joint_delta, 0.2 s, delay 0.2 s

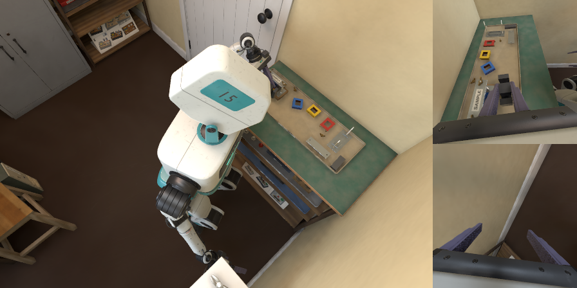R joints -9 -1 25 52 -107 27 7, 344 -300 412, 62 14 -77, -78 11 -61, 128. L joints -48 10 94 131 -83 100 -48, 141 482 913, 62 -14 -77, -22 -98 0, 30. Torso joints 329. Base. Camera 257 -356 2038, -18 37 -91, 90 44 0

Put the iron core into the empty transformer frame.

R501500500498502500498500 L542620382579345402798490 B500500500
